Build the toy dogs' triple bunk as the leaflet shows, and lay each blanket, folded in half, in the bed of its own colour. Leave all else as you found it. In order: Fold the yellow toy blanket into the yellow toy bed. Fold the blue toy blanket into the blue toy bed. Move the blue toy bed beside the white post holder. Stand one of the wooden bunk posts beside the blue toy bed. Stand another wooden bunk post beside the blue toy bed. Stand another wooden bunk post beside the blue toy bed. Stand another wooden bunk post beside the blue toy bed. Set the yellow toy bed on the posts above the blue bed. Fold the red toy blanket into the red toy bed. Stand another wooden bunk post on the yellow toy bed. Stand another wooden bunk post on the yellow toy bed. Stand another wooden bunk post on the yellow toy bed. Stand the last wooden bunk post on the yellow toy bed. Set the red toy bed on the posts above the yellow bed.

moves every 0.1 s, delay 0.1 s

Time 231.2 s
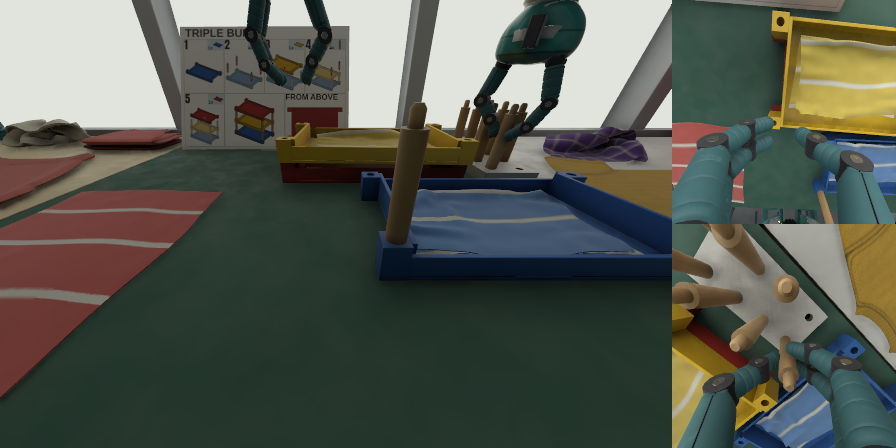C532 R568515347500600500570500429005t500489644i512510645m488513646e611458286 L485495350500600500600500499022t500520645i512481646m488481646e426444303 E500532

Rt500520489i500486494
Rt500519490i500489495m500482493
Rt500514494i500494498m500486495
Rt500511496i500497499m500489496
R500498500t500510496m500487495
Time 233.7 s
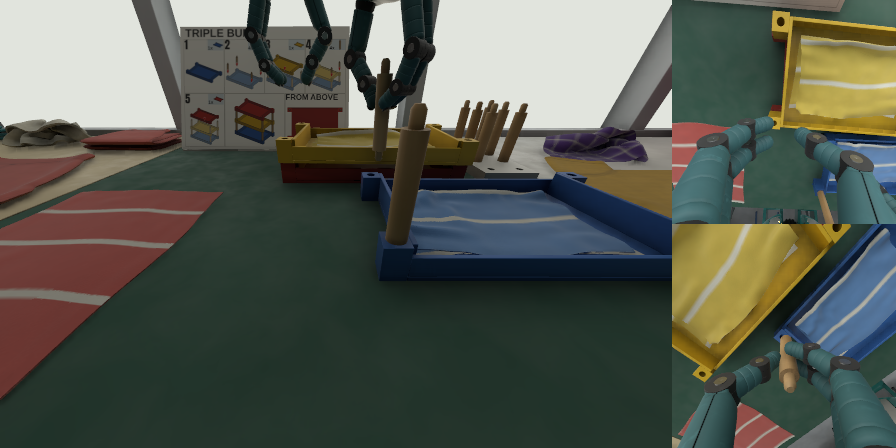C532 R513503328502600496570496429005t500489645i512509645m488514646e581453302 L485495350500600500600500499022t500520645i512481646m488481646e427444303 E500532

hold
hold
R500502500t500507497
R500504499500500501500
R500506499
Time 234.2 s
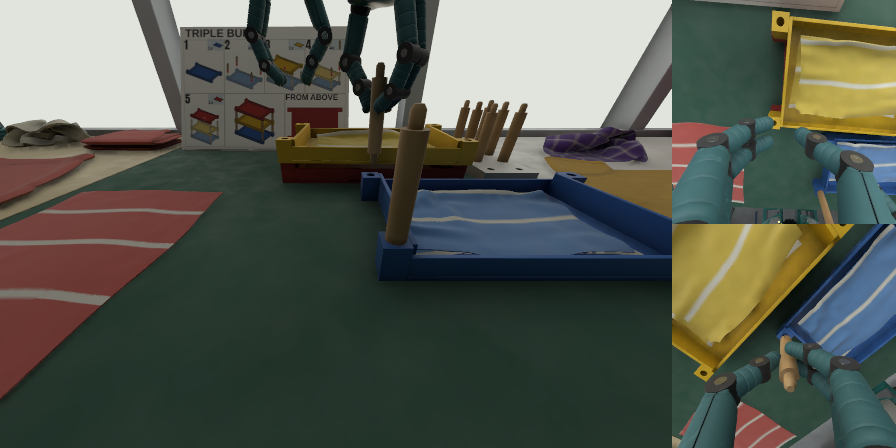C532 R512504328501600497570497429005t500489645i512509645m488514646e580453302 L485495350500600500600500499022t500520645i512481646m488481646e426444303 E500532

R500507500500500501500t500506497i500499500m500489496
R499507500500500501500i500500501
R500507500
R500507500t500507497
R500508500
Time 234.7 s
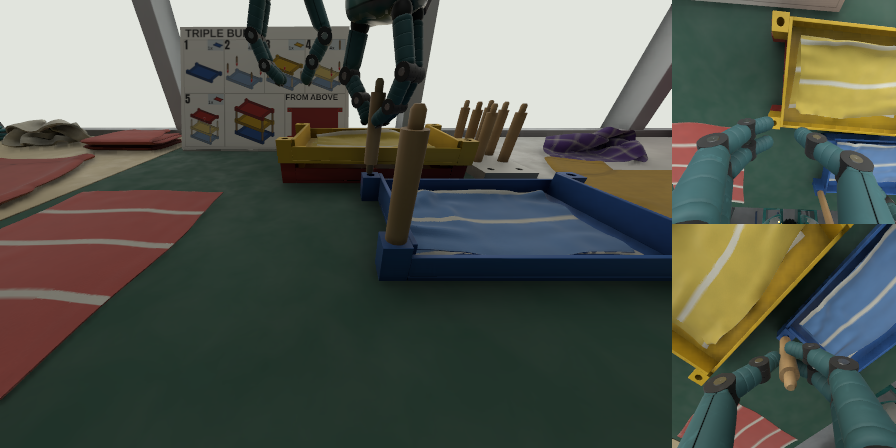C532 R512507328500600497570498429006t500489644i512509646m488514646e581455302 L485495350500600500600500499022t500520645i512481646m488481646e426444303 E500532

R500507499
R500507500
R500506500
R500506500
hold
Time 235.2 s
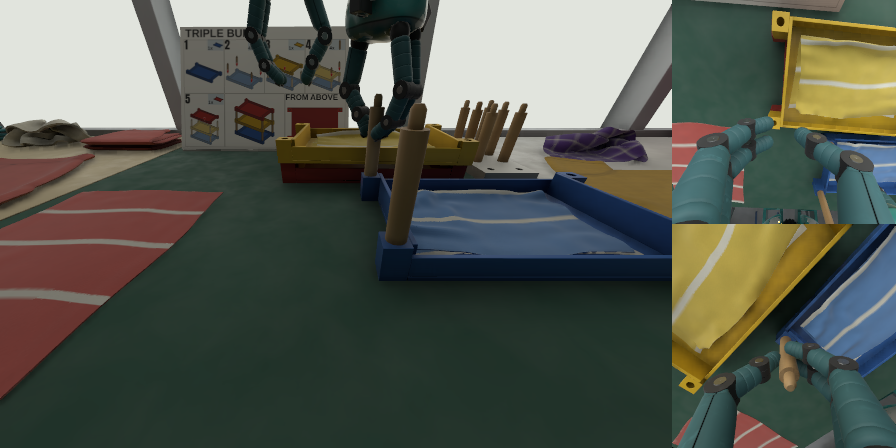C532 R512511328500600497570498429006t500489644i512509646m488514646e581457302 L485495350500600500600500499022t500520645i512481646m488481646e426444303 E500532

hold
Rt500508496i500499499m500488495
Rt500510496i500497499m500487495
Rt500507497i500498499m500490496
Rt500502499i500499500m500497499
R500501500t500499500i500501500m500501500
R500500500t500498500i500503500m500502500
Rt500497500i500504501m500503500
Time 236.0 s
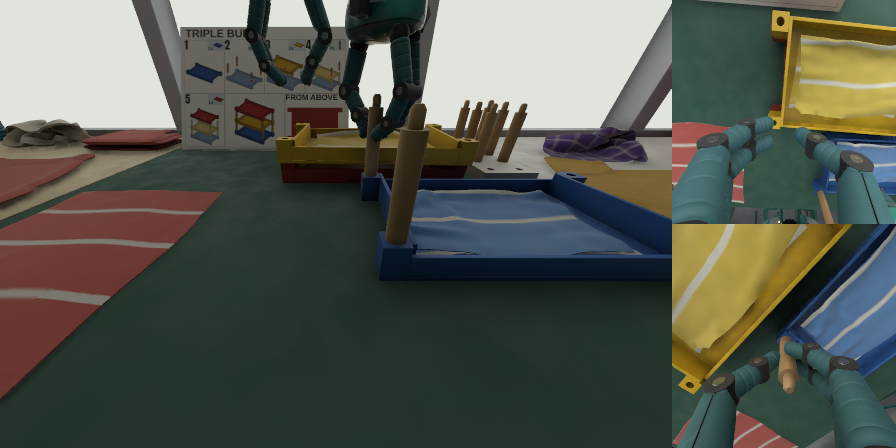C532 R512511328500600497570498429007t500488644i512508645m488515646e581458302 L485495350500600500600500499022t500520645i512481646m488481646e426444303 E500532

Rt500496500i500506501m500504500
Rt500491500i500513501m500509500
Rt500492501i500511501m500506501
Rm500502501
R501497501501500500500i500503500m500499500
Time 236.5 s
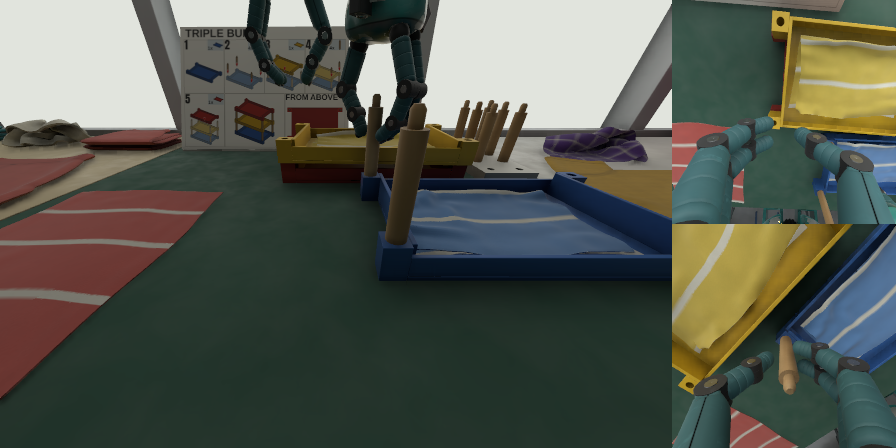C532 R512511328500600497570498429025t500479645i512520646m488523646e581458302 L485495350500600500600500499022t500520645i512481646m488481646e426444303 E500532

R501485501502500500500m500499500
R503473502503500500500t500499500
R511468509
R520470516
R527480519
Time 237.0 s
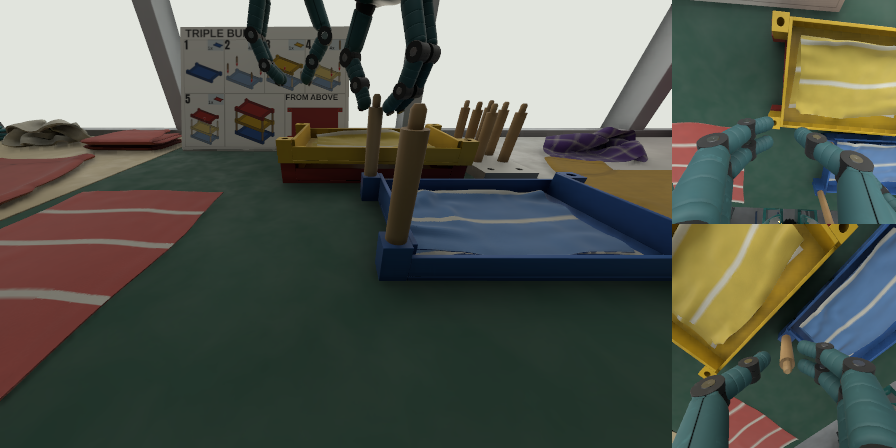C532 R515501330500600500570500429029t500477645i512523646m488523647e583452301 L485495350500600500600500499022t500520645i512481646m488481646e426444303 E500532

R532492519
R538498518
R542499518
R546499518
R549500518
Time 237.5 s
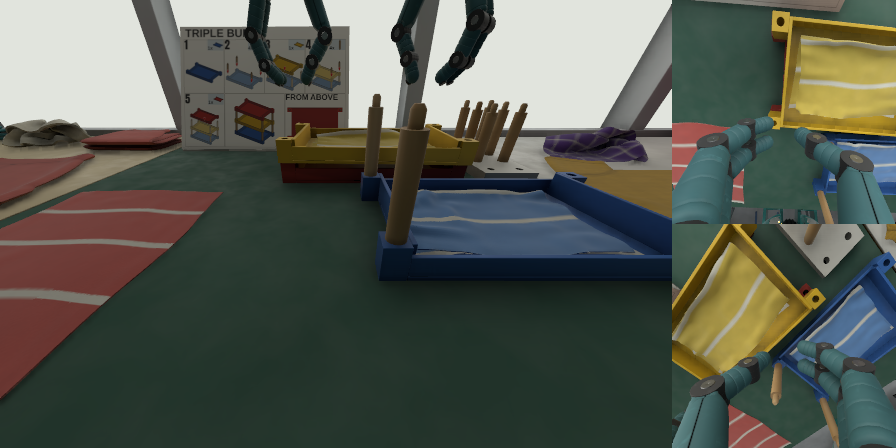C532 R533495340499600500570500429029t500476645i512523646m488523647e593450297 L485495350500600500600500499022t500520645i512481646m488481646e426444303 E500532

R549500519e520496488
R547500519
R545501518
R543504517
R540505517
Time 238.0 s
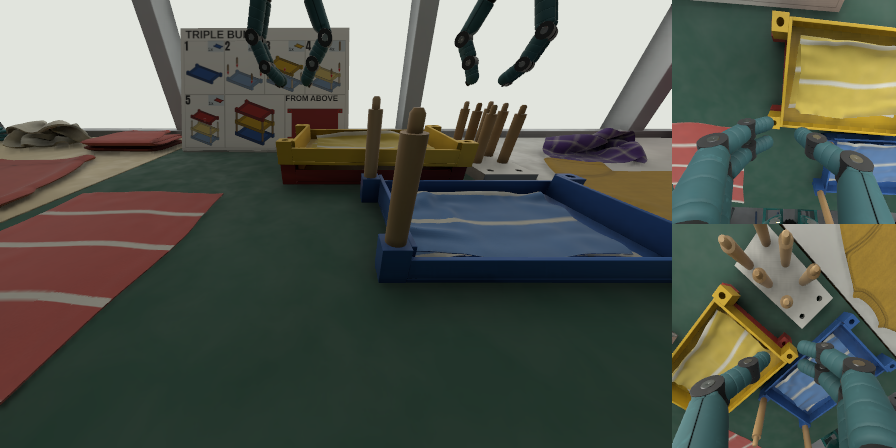C533 R560500349499600500569500428029t500476645i512523646m488523647e602454289 L485499350500600500600500497022t500520645i512481646m488481646e426448304 E500532

R537507516
R533508515
R529508513
R516505507
R505502502
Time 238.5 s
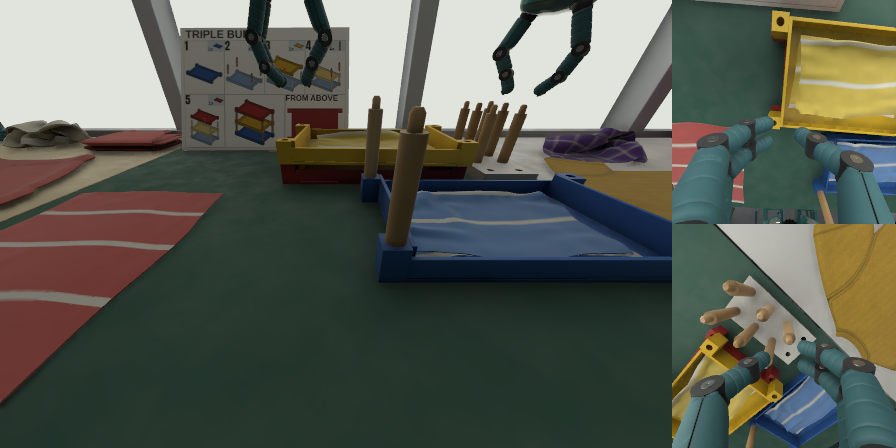C533 R580503358499600500569500428029t500476645i512523646m488523647e604455288 L485499350500600500600500497022t500520645i512481646m488481646e426447304 E500532

hold
hold
hold
hold
R499506500
R499513500
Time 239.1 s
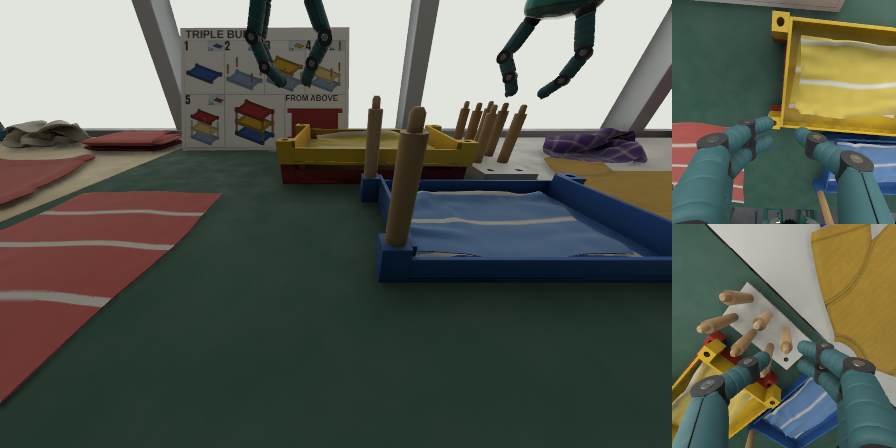C533 R581504358500600500569500428029t500476645i512523646m488523647e605456288 L485499350500600500600500497022t500520645i512481646m488481646e426447304 E500532

R500518500
R500519500
R500519500
R500519500
R500517501
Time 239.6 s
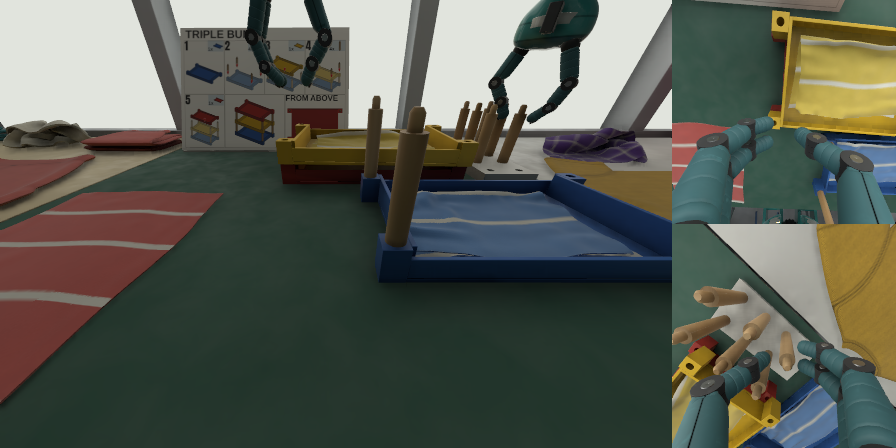C533 R581514358500600500569500428029t500476645i512523646m488523647e605460288 L485499350500600500600500497022t500520645i512481646m488481646e426447304 E500532

R500515500
R500508500
hold
hold
Rt500504500i500496500m500495500
Rt500512500i500488500m500488500
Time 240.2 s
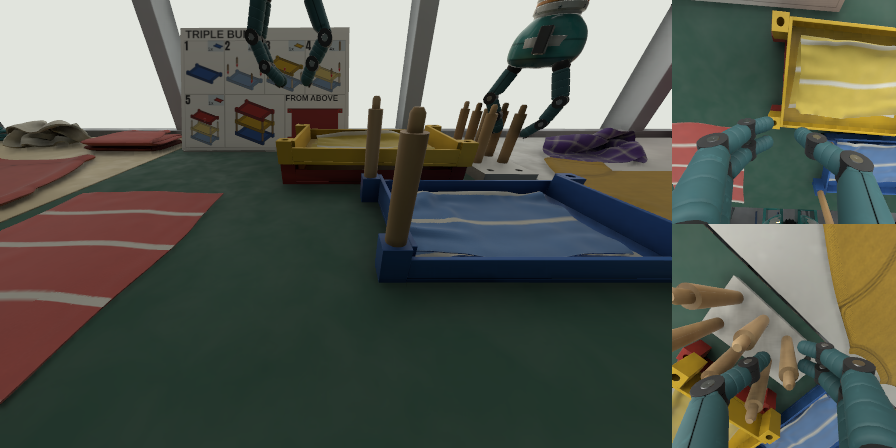C533 R581519358500600500569500428029t500476645i512523646m488522647e606462288 L485499350500600500600500497022t500520645i512481646m488481646e426447304 E500532

Rt500507498i500495499m500494498
Rt500502500i500498500m500497500
Rt500502500i500498500m500498500
Rt500513496i500490497m500490497
Rt500524488i500481492m500480491
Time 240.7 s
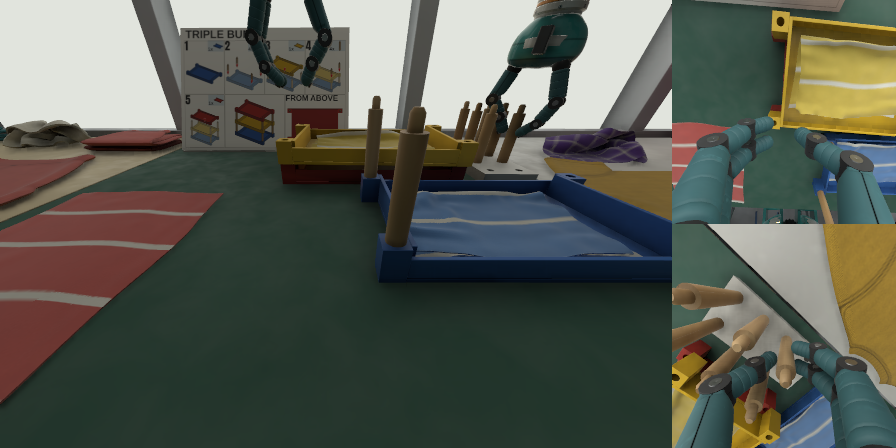C533 R581519358499600500569500428013t500485645i512515646m488514647e606462288 L485499350500600500600500497022t500520645i512481646m488481646e426447304 E500532

Rt500501500i500499500m500499500
Rt500509496i500491497m500492497
Rt500519490i500484493m500484493
Rt500523488i500481492m500482492
Rt500521489i500483493m500484493
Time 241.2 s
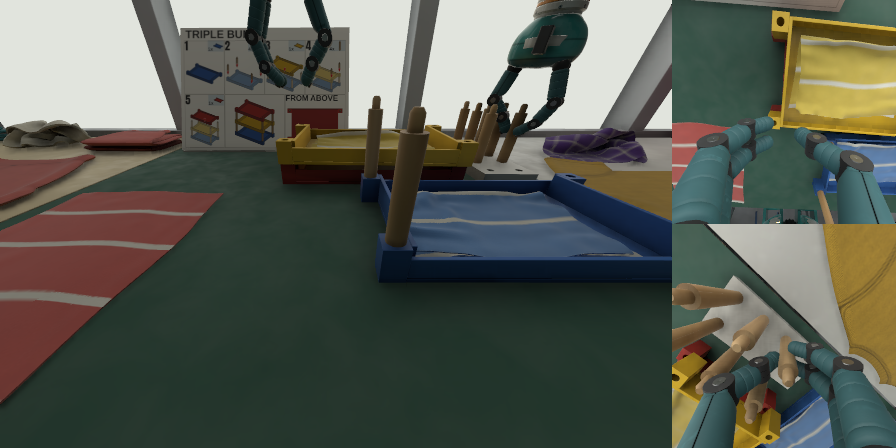C533 R581519358500600500569500428006t500489644i512512646m488511646e606462288 L485499350500600500600500497022t500520645i512481646m488481646e426447304 E500532

Rt500519490i500484493
Rt500518491m500485494
Rt500517492i500485494m500486494
Rt500516492i500486494m500487494
Rm500487495
R500498500t500515493i500487495m500488495
R500487499
R500474497t500514493i500488495
R502470487m500489495
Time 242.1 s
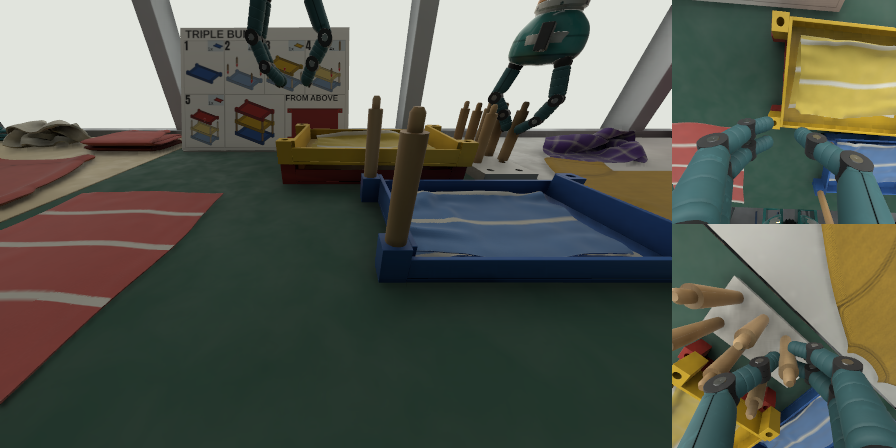C533 R581516358500600500569500428006t500489644i512512646m488511646e606461288 L485499350500600500600500497022t500520645i512481646m488481646e426447304 E500532

R504474476
R505481468
R504488462500500500500
R504492457
R503494454
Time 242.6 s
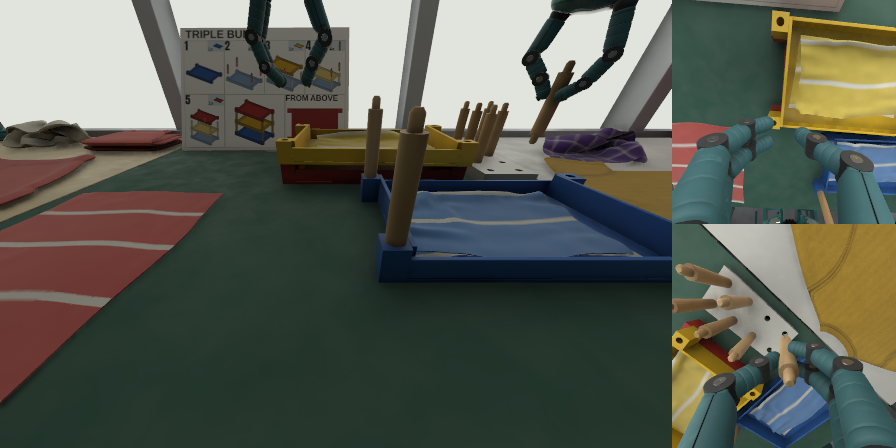C533 R582504344500600501569501428006t500489644i512512646m488511646e616455278 L485499350500600500600500497022t500520645i512481646m488481646e426447304 E500532

R503497452
R502499453e520487465
R501500453
R501501454
R501501455
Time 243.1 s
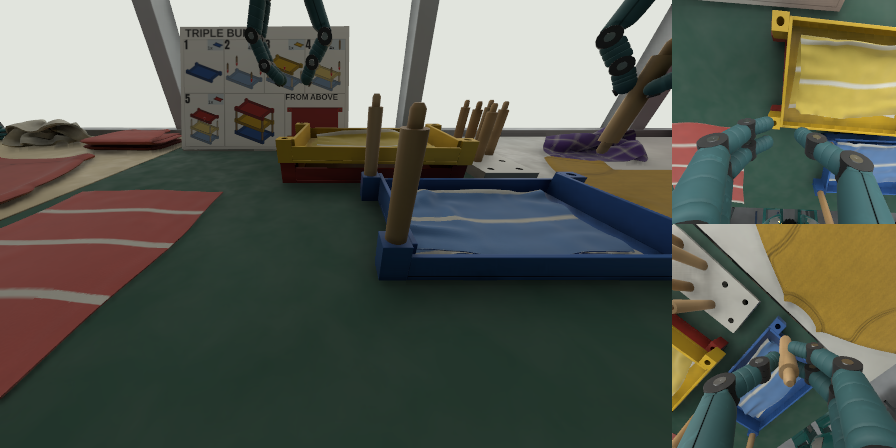C532 R583499319500600501570500429006t500489644i512512646m488511646e629445260 L485495350500600500600500499022t500520645i512481646m488481646e426444303 E500532

R501502457
R500502459500500500500
R499503462500500499500
R498506466500500498500
R497508471500500498500
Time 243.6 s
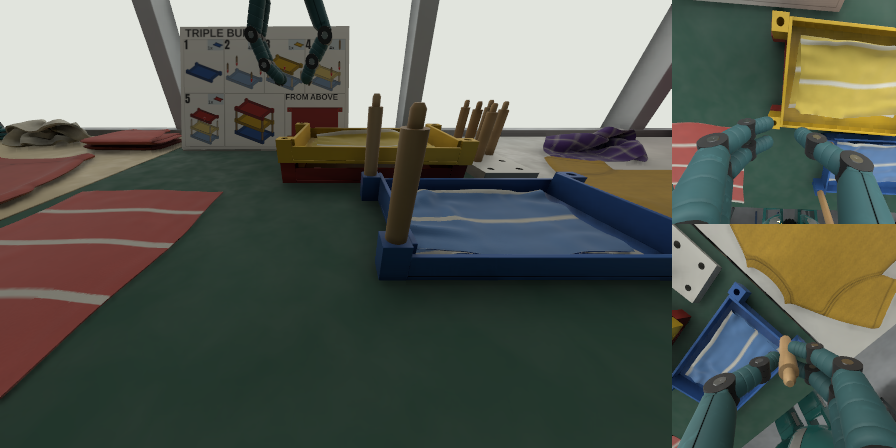C532 R583500296501600501570500428006t500489644i512512646m488511646e634439241 L485495350500600500600500499022t500520645i512481646m488481646e426444303 E500532

R498505483
R499502494
hold
hold
R500502501
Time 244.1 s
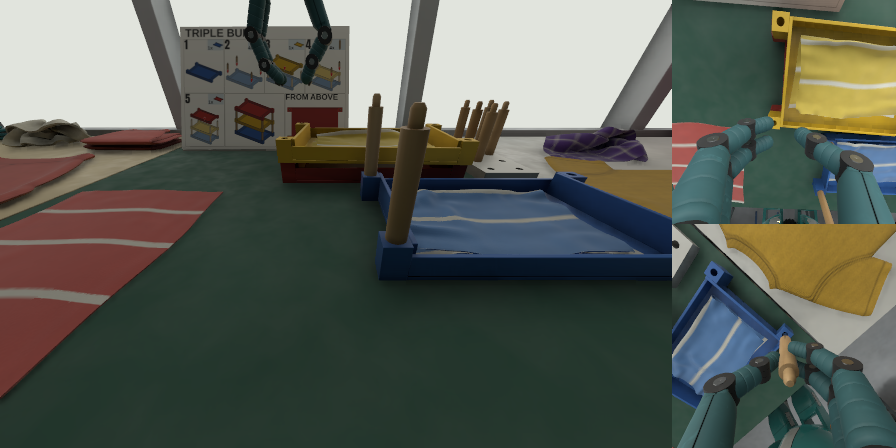C532 R582502287503600501570499428006t500489644i512512646m488511646e635437236 L485495350500600500600500499022t500520645i512481646m488481646e426444303 E500532

R500505501500500499500
R500506500
R500507500
R500508500499500500500
R499508500
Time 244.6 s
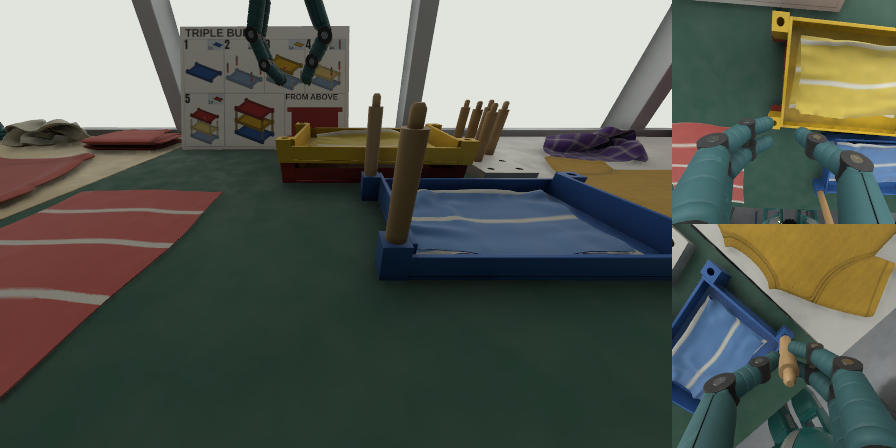C532 R582505288504600501570498428006t500489644i512512646m488511646e635438237 L485495350500600500600500499022t500520645i512481646m488481646e426444303 E500532

R499508501
R500508500
R500508500
R500507500
R500506500
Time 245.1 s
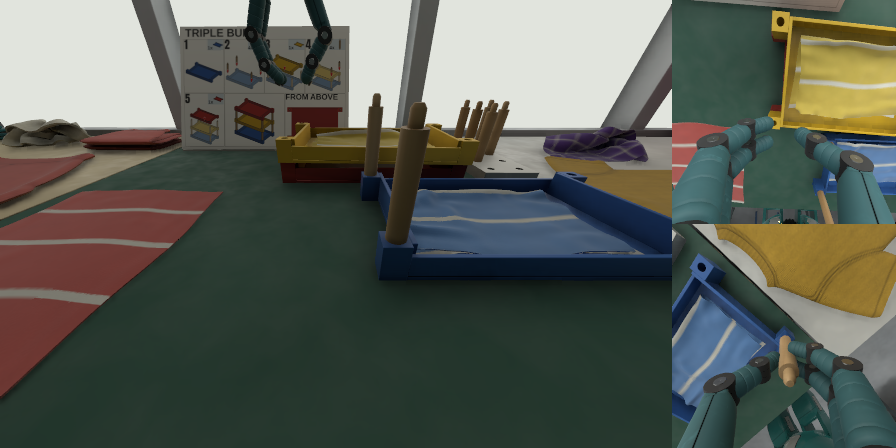C532 R582509288503600500570498428006t500489644i512512646m488511646e635439238 L485495350500600500600500499022t500520645i512481646m488481646e426444303 E500532

R500505500
R500503500
hold
Ri500487494m500489496
hold
Rt500511495i500490496m500492497
Rt500504499i500496499m500497499
Rt500499500i500501500m500501500
R500500500t500498500i500502500m500502500
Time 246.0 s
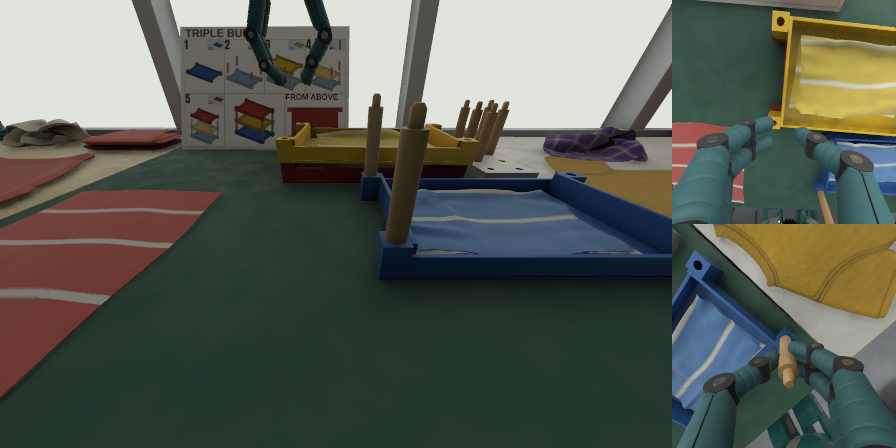C532 R582511288503600500570498428007t500488644i512513646m488512646e635439239 L485495350500600500600500499022t500520645i512481646m488481646e426444303 E500532

Rt500497500i500503500m500503500
Rt500496500i500504500m500504500
Rt500491500i500508500m500510500
Rm500508501
Rt500494501i500504501
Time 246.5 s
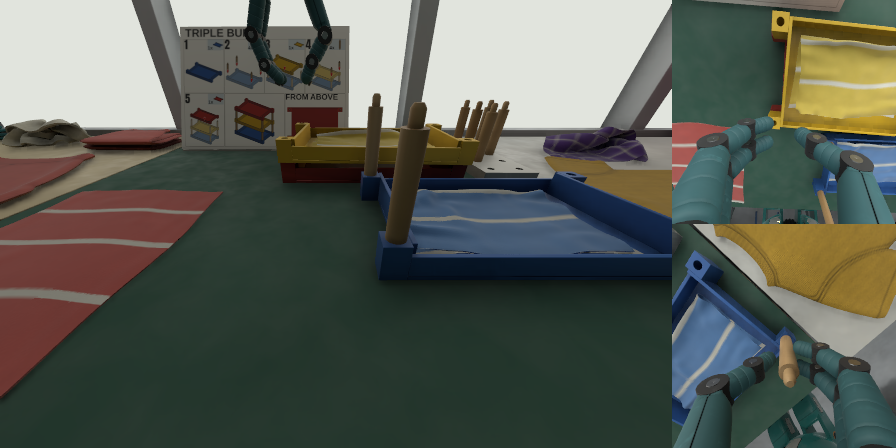C532 R582511288503600500570498428021t500480645i512520646m488519646e635439239 L485495350500600500600500499022t500520645i512481646m488481646e426444303 E500532

R501498500
R502486500500500502500
R502473501500500503500
R504466503500499503500
R505466507
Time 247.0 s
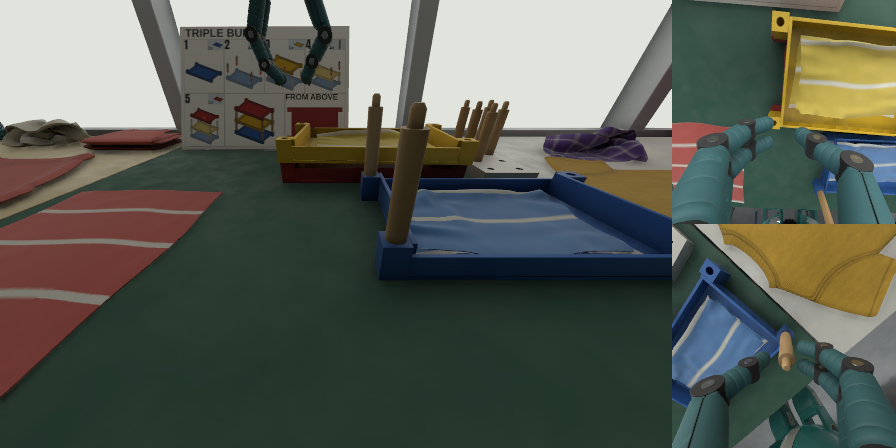C532 R583503288501600500570500429029t500476646i512522647m488522647e635438236 L485495350500600500600500499022t500520645i512481646m488481646e426444303 E500532

R501475516
R497487527
R494494539e494510540
R491497547
R490498548
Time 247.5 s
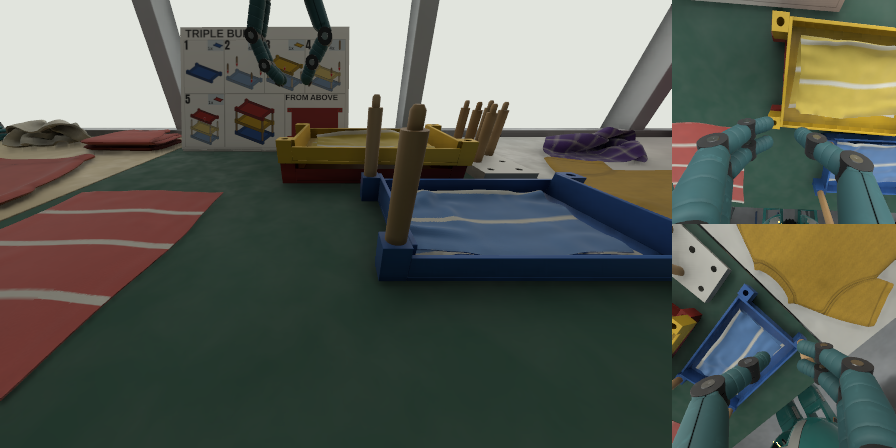C533 R582497301500600500569500428029t500476646i512522647m488522647e632443243 L485498350500600500600500497022t500520645i512481646m488481646e426447304 E500532

R490501546
R490502545
R490503544
R490504544
R489505543e477506531
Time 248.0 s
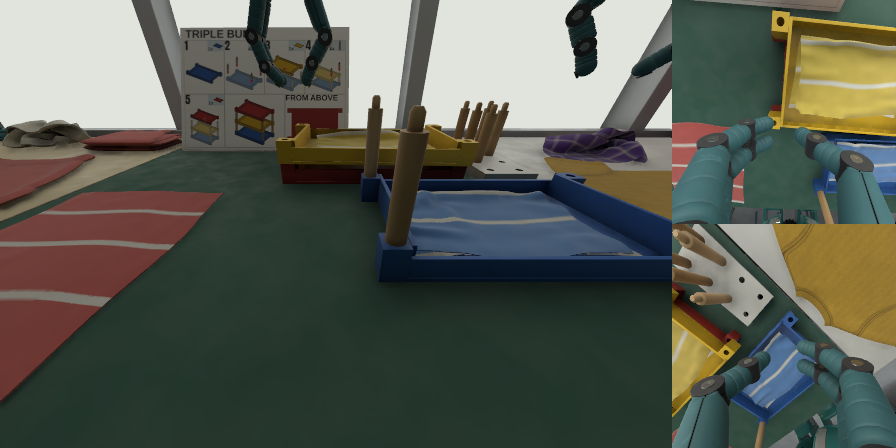C533 R577497327500600500569500428029t500476646i512522647m488522647e623451267 L485499350500600500600500497022t500520645i512481646m488481646e426447304 E500532

R489506541
R489506539
R490507536
R490507534
R490508532501501500500
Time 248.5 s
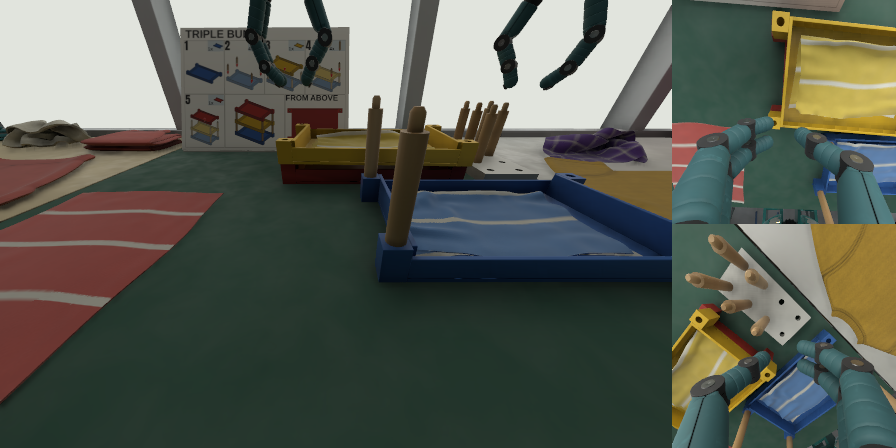C533 R571501349500600500569500428029t500476646i512522647m488522647e609454284 L485499350500600500600500497022t500520645i512481646m488481646e426447304 E500532

R492509527
R495506516
hold
hold
R501499500500500500500
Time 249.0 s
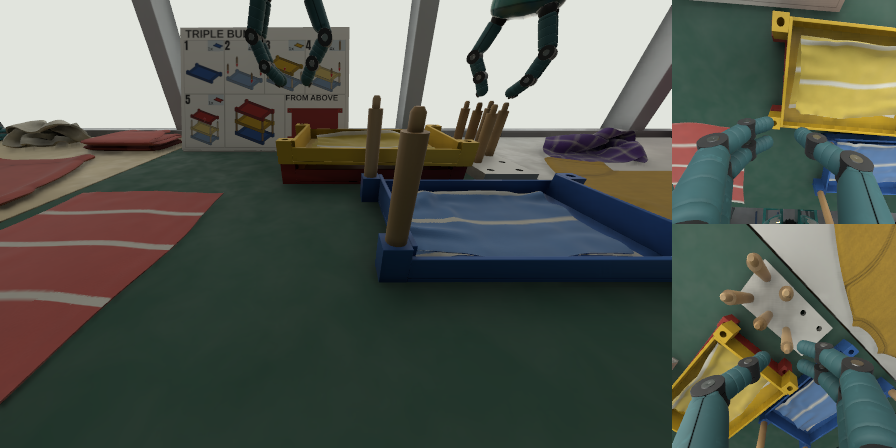C533 R568504358500600500569500428029t500476646i512522647m488522647e600456291 L485499350500600500600500497022t500520645i512481646m488481646e426447304 E500532

hold
R499500500
R499501500
R500507500
R500513500
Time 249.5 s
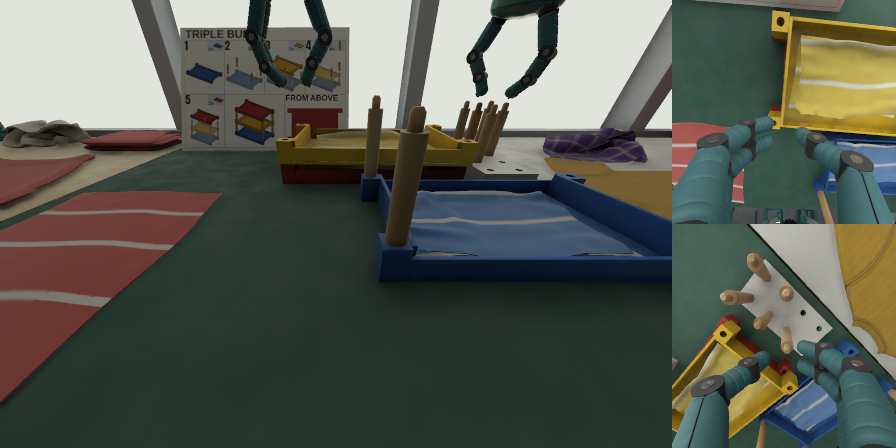C533 R568504359500600500569500428029t500476646i512522647m488522647e600456292 L485499350500600500600500497022t500520645i512481646m488481646e426447304 E500532

R500517500
R500519500
R500519500
R500518500
R500518500
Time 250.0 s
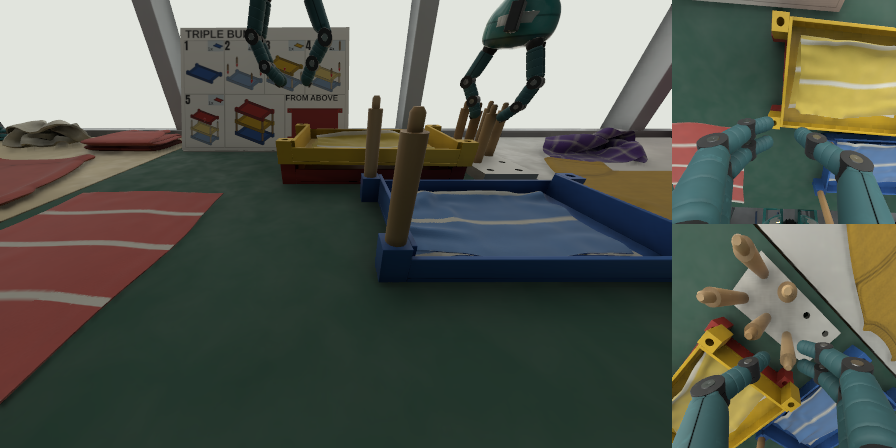C533 R568513359500600500569500428029t500476646i512522647m488522647e600460291 L485499350500600500600500497022t500520645i512481646m488481646e426447304 E500532

R500515500
R500509500
hold
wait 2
Rt500509500i500491500m500491500
Rt500504499i500497499m500497499
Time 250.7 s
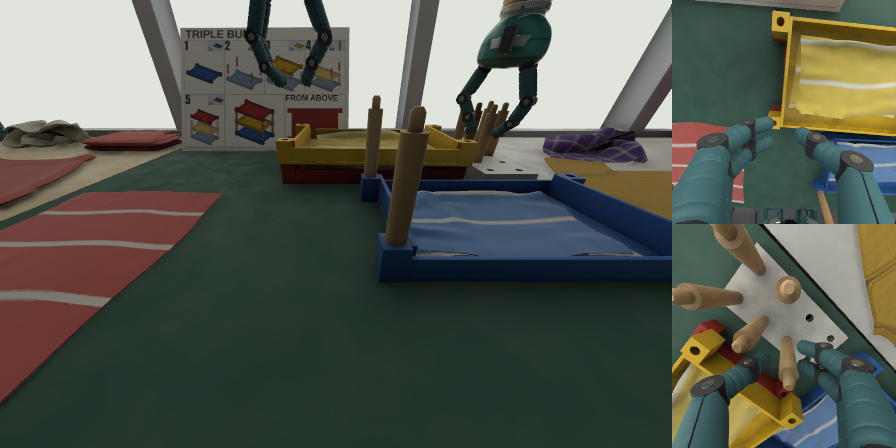C533 R568519359500600500569500428028t500477646i512522647m488522647e601463291 L485499350500600500600500497022t500520645i512481646m488481646e426447304 E500532

Rt500514495i500489496m500489496
Rt500505500i500494500m500495500
Rt500502501i500497501m500497501
Rt500500501i500501500m500500501
Rt500513493i500492495m500490495
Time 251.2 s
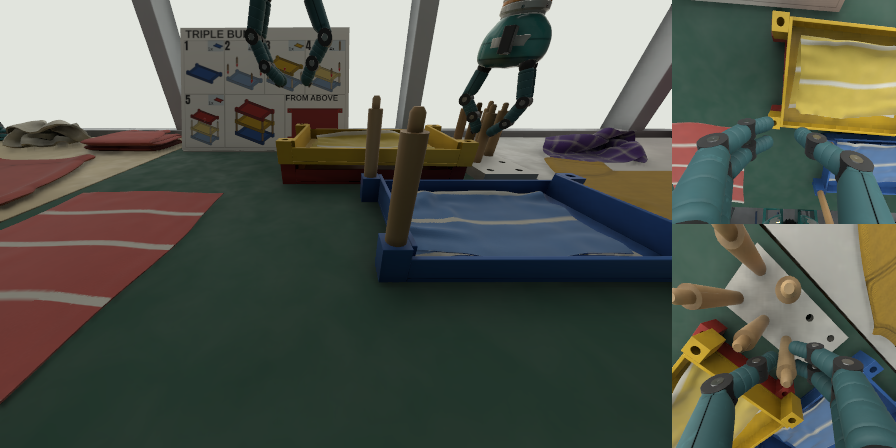C533 R568519359500600500569500428011t500485645i512513647m488514647e601463291 L485499350500600500600500497022t500520645i512481646m488481646e426447304 E500532

Rt500524486i500483491m500482491
Rm500482491
Rt500523487i500484493m500480491
Rt500523486i500484493m500480490
Rt500524486i500482493m500478490
Ri500482492
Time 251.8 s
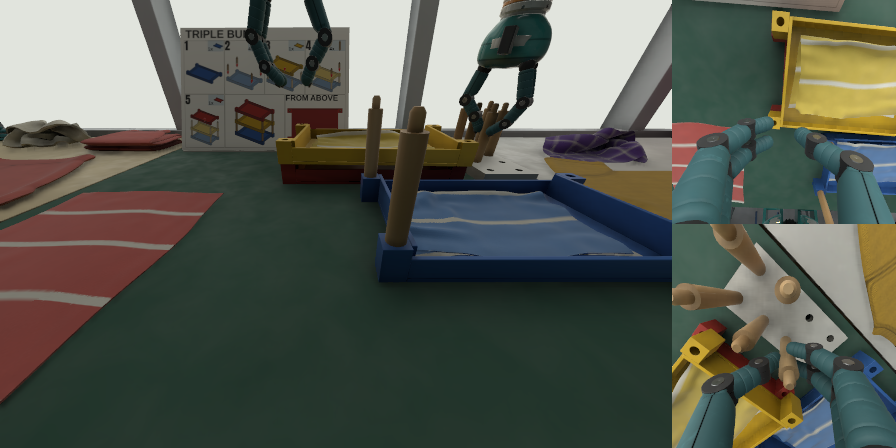C533 R568519359500600500569500428005t500489643i512511644m488513645e601463291 L485499350500600500600500497022t500520645i512481646m488481646e426447304 E500532

Rm500478489
hold
hold
hold
R499500500
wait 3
R499488500
R500476499
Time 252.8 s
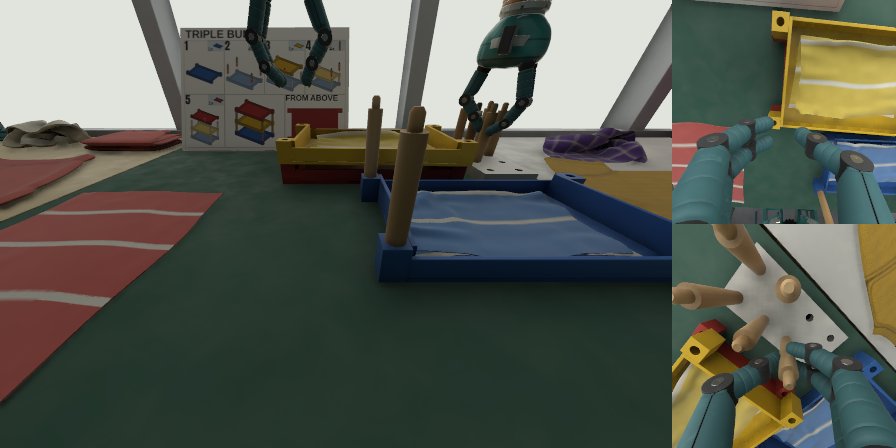C533 R568519359500600500569500428005t500489643i512510644m488513645e601463291 L485499350500600500600500497022t500520645i512481646m488481646e426447304 E500532

R505472491
R511476481
R515482474
R516490470
R517495468
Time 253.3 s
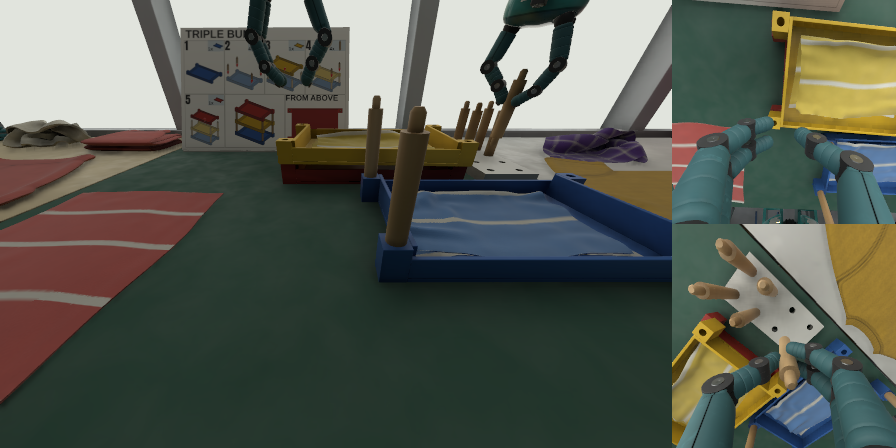C533 R572506351500600501569501428005t500489643i512510644m488513645e607457286 L485499350500600500600500497022t500520645i512481646m488481646e426447304 E500532

R517496467
R516499467
R514500468e521491474
R511502471500500499500
R509504475
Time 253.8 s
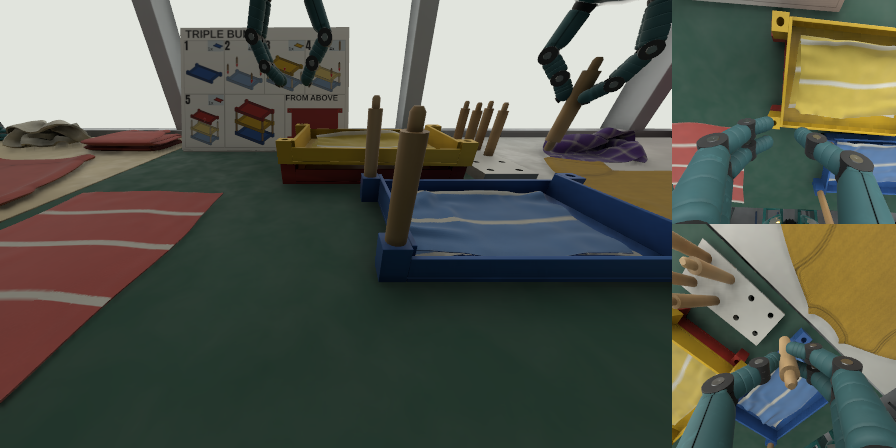C533 R580505333500600500569500427005t500489643i512510644m488513645e621454271 L485499350500600500600500497022t500520645i512481646m488481646e426448304 E500532

R505503486499500499500
hold
hold
hold
R500502500
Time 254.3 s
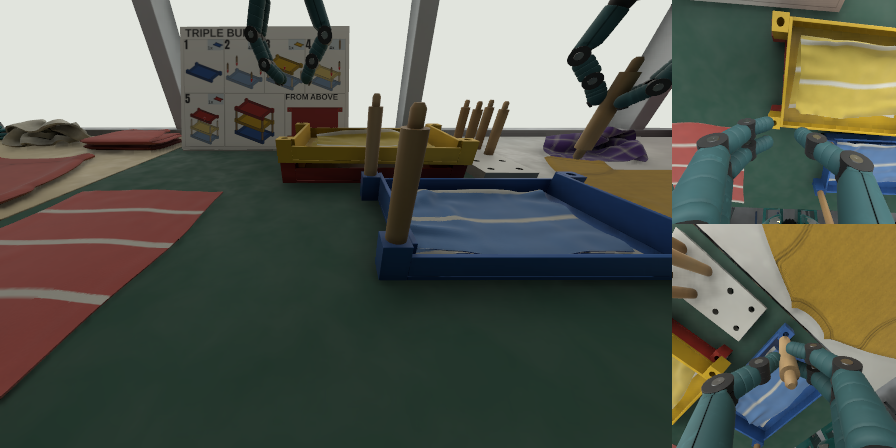C532 R582502327502600500570499429005t500489643i512510644m488513645e626449267 L485495350500600500600500499022t500520645i512481646m488481646e426444303 E500532

R500505500499500499500i500483492m500477488
R500507500
R500507501499500498500
R500507500
R500507500499500499500
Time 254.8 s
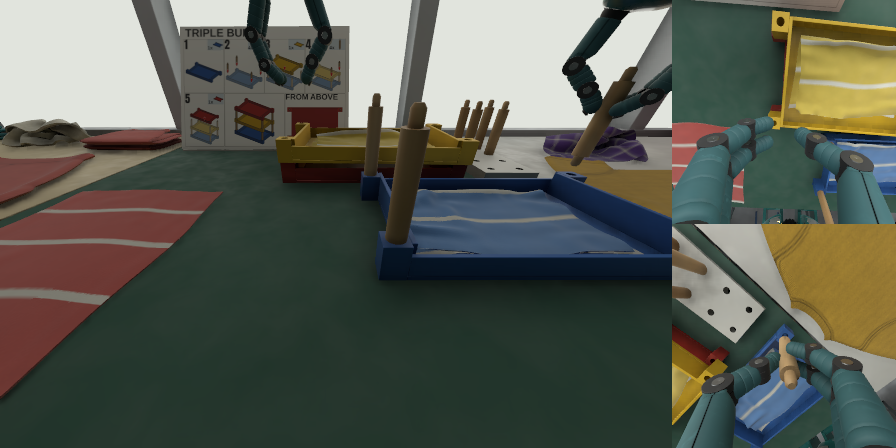C532 R582505327503600498570496429005t500489643i512510644m488513645e625450269 L485495350500600500600500499022t500520645i512481646m488481646e426444303 E500532

R500508500
R500508500
R500508500
R500508500
R500507500
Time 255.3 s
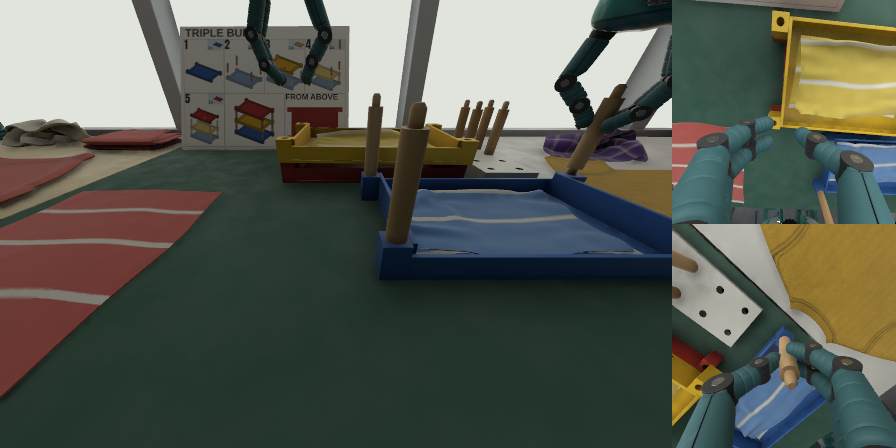C532 R582509327504600497570495429005t500489643i512510644m488513645e625451269 L485495350500600500600500499022t500520645i512481646m488481646e426444303 E500532

R500505500
R500503500
R500502500
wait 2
R500501500t500513494i500491497m500488495
Rt500500501i500499500m500499500
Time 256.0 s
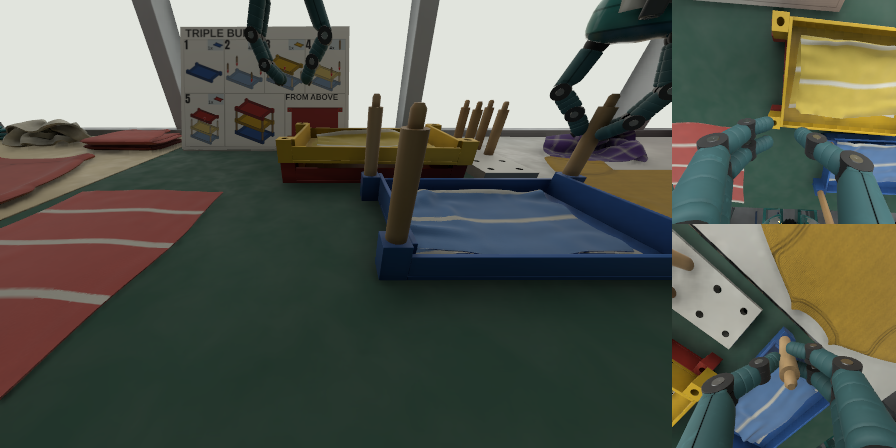C532 R582511327504600498570495429005t500489643i512510644m488513645e625452269 L485495350500600500600500499022t500520645i512481646m488481646e426444303 E500532

R500500500t500499500i500501500m500501500
Rt500498500i500503500m500502500
Rt500497499i500504500m500503500
Rt500494500i500507500m500506500
Rt500491501i500509501m500507500
Rt500493502m500505501
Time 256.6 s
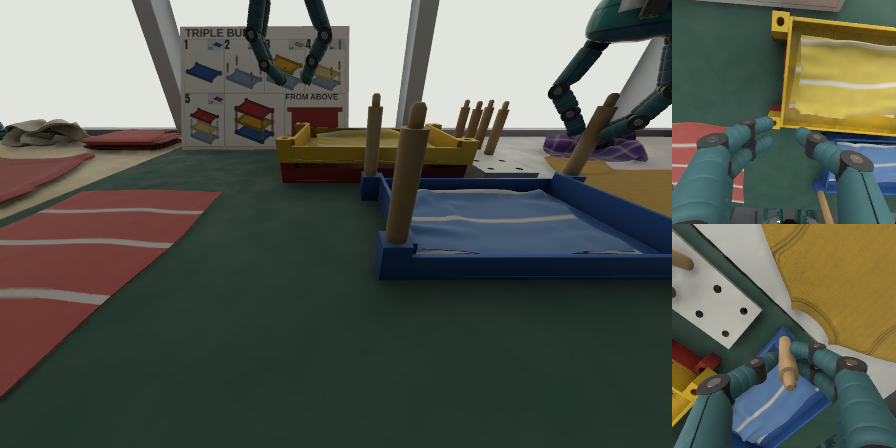C532 R582511327504600497570495429015t500484643i512515645m488517646e625452269 L485495350500600500600500499022t500520645i512481646m488481646e426444303 E500532

R501497500 L500500501t500502500i500498500m500498500
R501486500502500502500t500498501i500502501 L500501504
R501474501503499504500 L501502507
R502465504502497504500 L501503510
R501464507500495502500 L500504512
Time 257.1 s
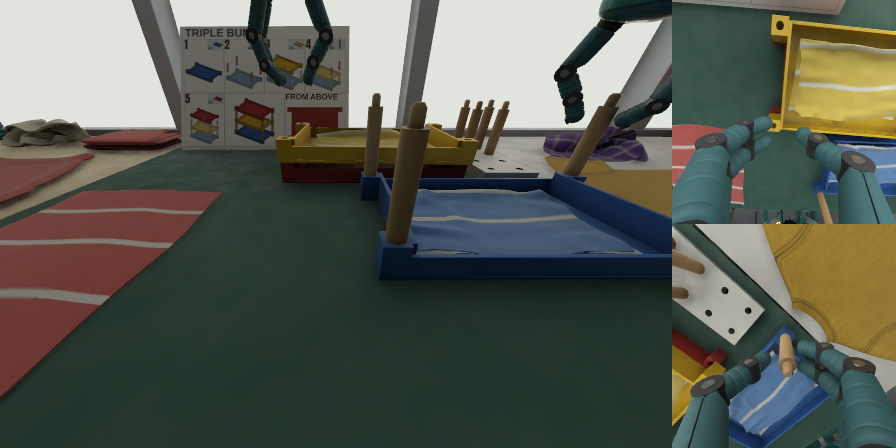C532 R582505327501600500570499429028t500477645i512522646m488522647e626450268 L485495351500600500600500499025t500522645i512479646m488479646e428444304 E500532

R494478512499490500500 L500504513
R486493518500485500500 L500504513500501500500
R474499525500483500500 L500505513
R464499531500483500500e469504536 L500506513501501500500
R460500533500482500500e464502536 L500507512
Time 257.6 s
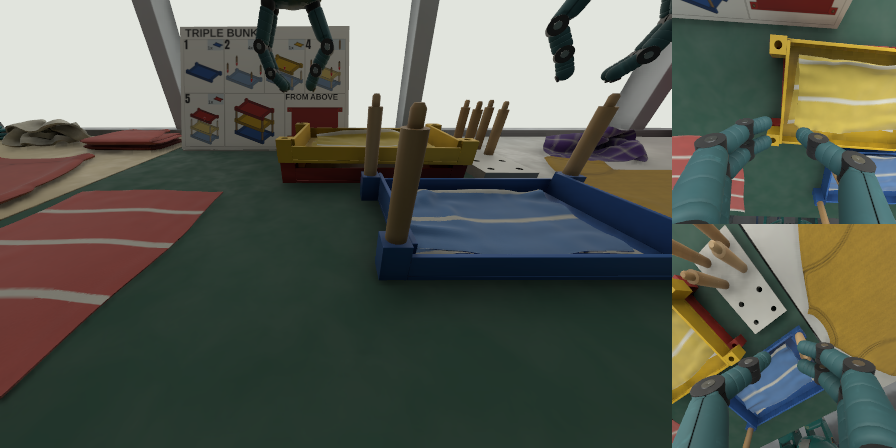C532 R577495336499600500584500446028t500477645i512523646m488522647e619449276 L485497358500600499600500498026t500522645i512479646m488479646e433446305 E500532

R462501532501483500500 L500507510500501500500
R467506530501484500500 L501508509
R472511528500485499500 L500510509500501500500
R475515526501486500500 L500510509
R477519524501487500500 L500511508501501500500
